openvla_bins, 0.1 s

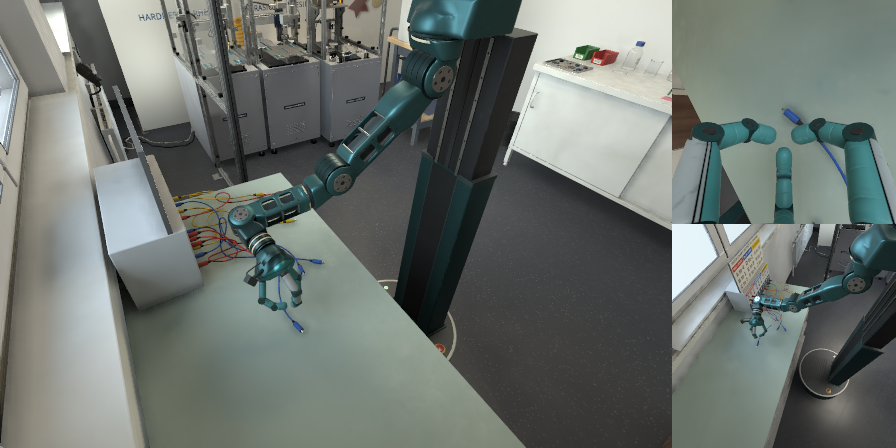R -107 201 890, 37 91 19, -54 5 84, 20, tips 0 -19 136, 16 9 136, -16 9 137. Base. Camera 792, 2 -76 -64

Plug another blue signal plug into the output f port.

128 133 132 128 128 128 35 128 128 128 128 128 128 128 128 128 128 128 128
